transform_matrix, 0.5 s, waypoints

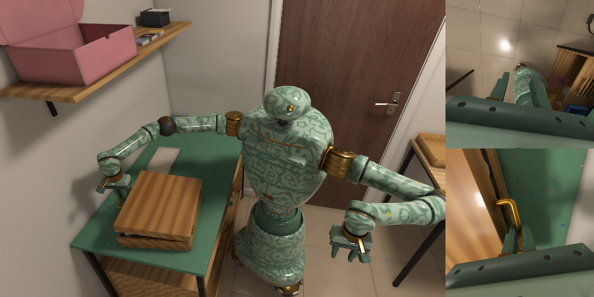R 605 -485 907, -1 0 -100, 54 -84 -1, 10. L 344 370 947, 0 0 -100, 37 -93 0, 41. Base. Camera 944 354 1750, -63 -50 -60, -61 79 -2
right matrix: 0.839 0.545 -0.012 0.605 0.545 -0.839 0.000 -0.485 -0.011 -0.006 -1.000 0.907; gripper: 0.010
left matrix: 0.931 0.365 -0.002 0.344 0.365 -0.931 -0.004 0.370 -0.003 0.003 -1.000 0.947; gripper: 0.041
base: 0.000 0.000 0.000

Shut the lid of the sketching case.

right matrix: 0.840 0.543 -0.013 0.607 0.543 -0.840 -0.006 -0.490 -0.015 -0.002 -1.000 0.877; gripper: 0.000
left matrix: 0.931 0.365 -0.015 0.344 0.365 -0.931 -0.009 0.369 -0.018 0.003 -1.000 0.947
